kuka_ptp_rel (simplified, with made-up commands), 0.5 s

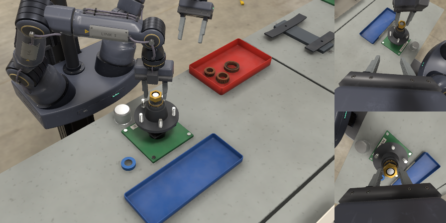R joints -28 41 15 73 -25 82 95, 465 39 192, 0 0 -100, 73 68 0, 48. L joints -65 -23 -59 104 -7 66 125, 392 251 271, 34 -54 -77, -85 -53 0, 58. Torso joints 494. Base. Camera 1170 -498 994, -55 45 -70, 64 76 -1

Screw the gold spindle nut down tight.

R: PTP_REL {A1 6.85, A2 2.23, A3 12.72, A4 -0.37, A5 -7.95, A6 3.24, A7 -57.74}
L: PTP_REL {A1 0.01, A2 0.03, A3 0.08, A4 -0.15, A5 0.03, A6 0.15, A7 0.05}
SET_torso({t1 -1.0})
